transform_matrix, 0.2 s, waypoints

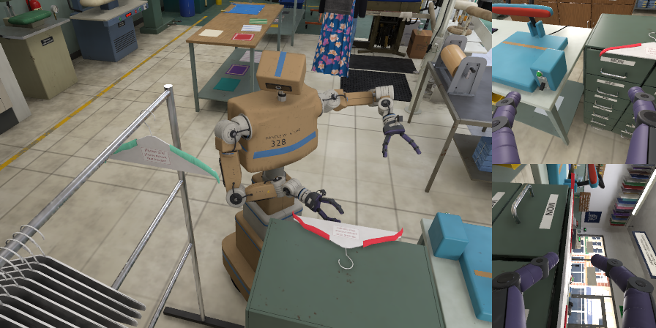R 507 -51 16, 97 25 -2, 2 1 100, 39, tips 0 -27 146, 0 28 146. L 454 326 153, 81 -35 -46, -41 -91 -2, 126, tips 0 75 146, 0 -74 147. Camera 1114 -836 979, -68 41 -61, 51 86 0
right matrix: -0.254 0.022 0.967 0.507 0.967 0.005 0.254 -0.051 0.001 1.000 -0.022 0.016; gripper: 0.039; thumb: 0.000 -0.027 0.146; index: 0.000 0.028 0.146
left matrix: 0.413 -0.408 0.815 0.454 -0.205 -0.913 -0.353 0.326 0.888 -0.021 -0.460 0.153; gripper: 0.126; thumb: 0.000 0.075 0.146; index: 0.000 -0.074 0.147

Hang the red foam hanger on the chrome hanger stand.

right matrix: -0.237 0.002 0.971 0.531 0.971 -0.002 0.237 -0.058 0.003 1.000 -0.002 0.004; gripper: 0.031; thumb: 0.000 -0.022 0.146; index: 0.000 0.024 0.146
left matrix: 0.412 -0.408 0.815 0.455 -0.206 -0.913 -0.353 0.326 0.888 -0.022 -0.460 0.153
